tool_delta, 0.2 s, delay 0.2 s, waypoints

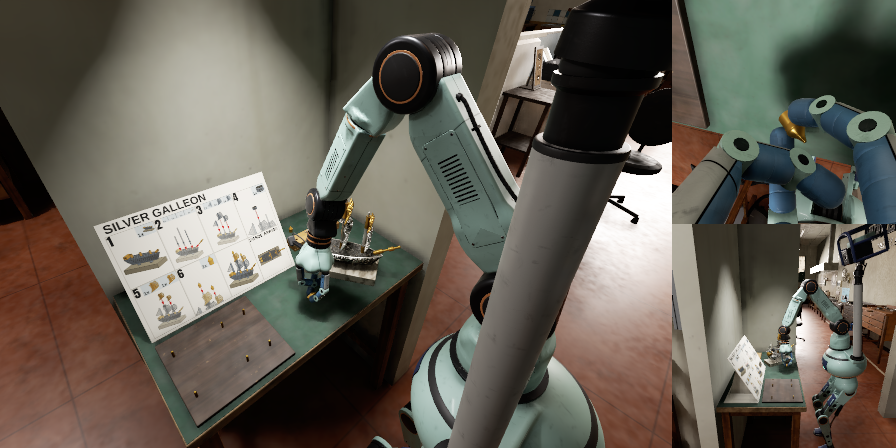R -39 650 566, -13 97 -22, 94 19 28, 20, tips 0 28 101, 11 5 146, -13 6 146. Base. Camera 705, 3 60 80, 100 -5 0

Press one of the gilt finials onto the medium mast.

R501498501470498489486t500500500i494499497m507499497 B500500500
